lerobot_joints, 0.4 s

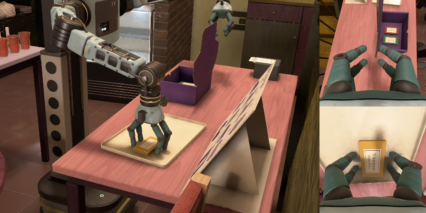R joints 93 60 -111 60 101 -74 9, 525 -497 798, 0 0 -100, 98 -19 0, 71, tips 19 -44 131, 19 44 131, -19 43 131, -19 -43 131. L joints 105 53 -95 81 129 -72 29, 564 185 1018, 14 -63 -76, -99 -11 -9, 25, tips 19 21 131, 19 -21 131, -19 -21 131, -19 21 131. Torso joints 610. Base. Camera 923 -1469 1366, -33 86 -39, 93 37 3
{"right_j1.pos": 92.9, "right_j2.pos": 60.3, "right_j3.pos": -111.1, "right_j4.pos": 60.5, "right_j5.pos": 100.7, "right_j6.pos": -74.5, "right_j7.pos": 9.3, "right_grip.pos": 63, "right_thumb_x.pos": 18.7, "right_thumb_y.pos": -43.5, "right_thumb_z.pos": 131.1, "right_index_x.pos": 18.6, "right_index_y.pos": 43.6, "right_index_z.pos": 131.1, "right_middle_x.pos": -18.6, "right_middle_y.pos": 43.3, "right_middle_z.pos": 131.1, "right_ring_x.pos": -18.6, "right_ring_y.pos": -43.4, "right_ring_z.pos": 131.1, "left_j1.pos": 104.8, "left_j2.pos": 53.4, "left_j3.pos": -95.5, "left_j4.pos": 80.8, "left_j5.pos": 129.3, "left_j6.pos": -71.8, "left_j7.pos": 28.9, "left_grip.pos": 23, "left_thumb_x.pos": 18.6, "left_thumb_y.pos": 20.7, "left_thumb_z.pos": 130.7, "left_index_x.pos": 18.6, "left_index_y.pos": -20.7, "left_index_z.pos": 131.0, "left_middle_x.pos": -18.6, "left_middle_y.pos": -20.9, "left_middle_z.pos": 130.9, "left_ring_x.pos": -18.6, "left_ring_y.pos": 21.0, "left_ring_z.pos": 131.0, "t1.pos": 609.6, "forward.pos": 0.0, "left.pos": 0.0, "turn_left.pos": 0.0}

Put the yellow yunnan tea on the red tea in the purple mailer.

{"right_j1.pos": 92.8, "right_j2.pos": 60.2, "right_j3.pos": -111.1, "right_j4.pos": 60.3, "right_j5.pos": 100.8, "right_j6.pos": -74.3, "right_j7.pos": 9.2, "right_grip.pos": 42, "right_thumb_x.pos": 18.7, "right_thumb_y.pos": -31.5, "right_thumb_z.pos": 131.1, "right_index_x.pos": 18.6, "right_index_y.pos": 31.6, "right_index_z.pos": 131.1, "right_middle_x.pos": -18.6, "right_middle_y.pos": 31.4, "right_middle_z.pos": 131.1, "right_ring_x.pos": -18.6, "right_ring_y.pos": -31.4, "right_ring_z.pos": 131.1, "left_j1.pos": 104.7, "left_j2.pos": 53.3, "left_j3.pos": -95.5, "left_j4.pos": 80.6, "left_j5.pos": 129.3, "left_j6.pos": -71.8, "left_j7.pos": 28.9, "left_grip.pos": 23, "left_thumb_x.pos": 18.6, "left_thumb_y.pos": 21.4, "left_thumb_z.pos": 130.7, "left_index_x.pos": 18.6, "left_index_y.pos": -21.3, "left_index_z.pos": 130.9, "left_middle_x.pos": -18.6, "left_middle_y.pos": -20.6, "left_middle_z.pos": 131.0, "left_ring_x.pos": -18.6, "left_ring_y.pos": 21.3, "left_ring_z.pos": 131.2, "t1.pos": 609.5, "forward.pos": 0.0, "left.pos": 0.0, "turn_left.pos": 0.0}
